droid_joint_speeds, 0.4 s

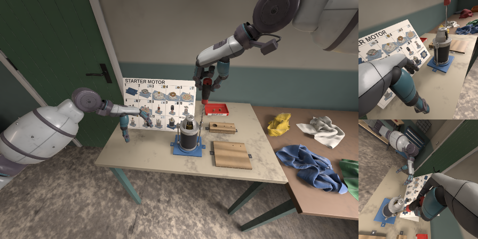R joints 142 48 -107 114 112 -47 -18, 646 -53 365, 15 0 -99, 23 97 4, 11, tips 17 37 152, 23 81 154, 9 56 79. L joints 49 56 -22 116 80 -70 5, 619 244 125, -18 -25 -95, -81 58 0, 111, tips 21 8 153, 34 -123 155, 9 -124 154. Torso joints 465. Base. Camera 207 7 609, 72 7 -69, 9 -100 0

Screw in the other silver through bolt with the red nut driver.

[0.24, -0.11, -0.19, 0.27, -1.08, -0.17, 1.98, 1.00, 0.000, 0.000, 0.000, 0.000, 0.000, 0.000, 0.000, 0.000, 0.000, 0.01, -0.01, -0.01, -0.01, 0.00, 0.00, 0.00, 0.07, 0.000, 0.000, 0.000, 0.000, 0.000, 0.000, 0.000, 0.000, 0.000, 0.001, 0.000, 0.000, 0.000]
